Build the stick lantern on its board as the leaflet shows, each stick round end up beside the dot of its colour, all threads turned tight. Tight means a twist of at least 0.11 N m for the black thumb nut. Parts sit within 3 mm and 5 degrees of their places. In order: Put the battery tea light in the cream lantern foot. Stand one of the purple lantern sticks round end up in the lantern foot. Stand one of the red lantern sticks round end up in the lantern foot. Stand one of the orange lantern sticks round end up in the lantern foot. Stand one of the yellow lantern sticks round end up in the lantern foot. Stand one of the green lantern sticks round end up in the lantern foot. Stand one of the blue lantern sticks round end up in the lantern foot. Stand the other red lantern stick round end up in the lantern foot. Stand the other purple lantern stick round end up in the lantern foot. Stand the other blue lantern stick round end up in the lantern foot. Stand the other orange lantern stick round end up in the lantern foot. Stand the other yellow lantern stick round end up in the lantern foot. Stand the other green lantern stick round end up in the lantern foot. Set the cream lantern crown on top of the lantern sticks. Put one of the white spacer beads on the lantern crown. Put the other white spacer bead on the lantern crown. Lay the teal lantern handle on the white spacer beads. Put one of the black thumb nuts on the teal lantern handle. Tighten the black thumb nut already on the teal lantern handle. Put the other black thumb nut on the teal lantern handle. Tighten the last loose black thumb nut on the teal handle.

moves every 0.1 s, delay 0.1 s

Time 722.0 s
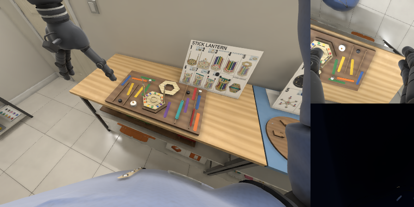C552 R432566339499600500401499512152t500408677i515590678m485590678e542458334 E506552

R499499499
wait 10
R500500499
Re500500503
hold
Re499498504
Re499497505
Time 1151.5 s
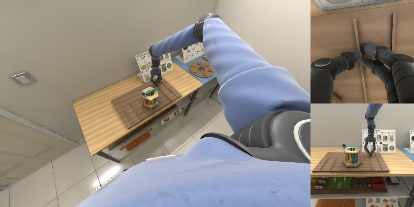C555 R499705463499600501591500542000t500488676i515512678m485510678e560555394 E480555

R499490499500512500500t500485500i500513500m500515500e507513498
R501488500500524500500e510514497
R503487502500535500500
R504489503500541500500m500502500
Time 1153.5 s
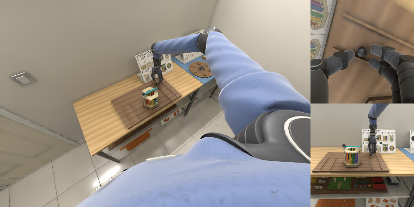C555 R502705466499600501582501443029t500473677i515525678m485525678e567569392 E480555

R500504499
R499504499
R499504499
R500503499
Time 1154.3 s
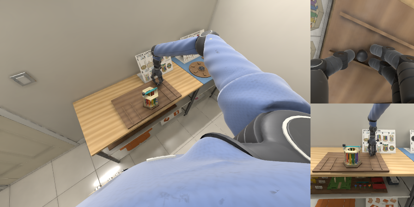C555 R502710466499600501582501443029t500473677i515525678m485525678e566572392 E480555

R499504499
R500498498
hold
hold
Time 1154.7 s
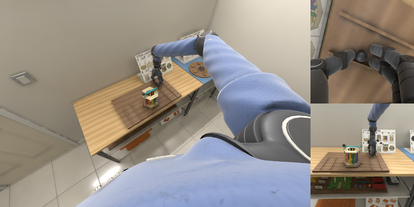C555 R502710466499600501582501443029t500474676i515525678m485525678e565572392 E480555

hold
hold
hold
Rt500505500i500495500m500495500
hold
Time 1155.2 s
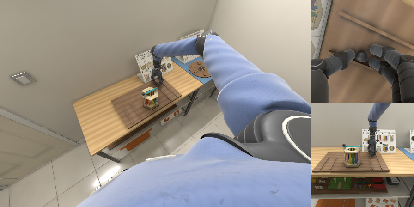C555 R502710466499600501582501443029t500474677i515525678m485525678e566572392 E480555

Rt500505500i500495500
Rt500505500i500495500m500495500
Rt500505500i500495500m500495500
Rt500505500i500495500
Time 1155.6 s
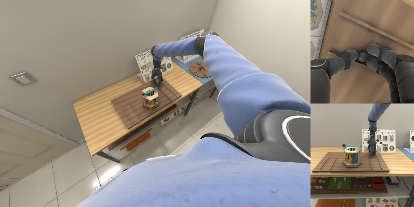C555 R502710466499600501582501443016t500480677i515519678m485519678e566572392 E480555

Rt500500499i500495500m500499500
Rt500503499i500498499m500498499
Rt500506497i500497498m500496498
Rt500509497i500496498m500494498
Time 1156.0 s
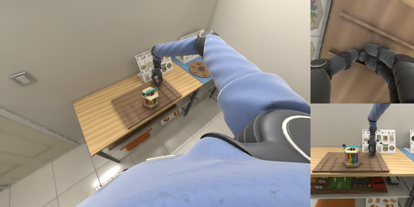C555 R502710466499600501582501443014t500481677i515516678m485517678e566572392 E480555

R499496499
R499493499i500495498
R500488499
R500484498
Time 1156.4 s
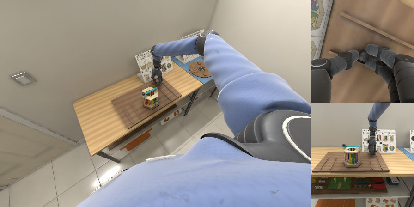C555 R502709466499600501582501443012t500482676i515516678m485517678e566571392 E480555

R500485498
hold
hold
hold
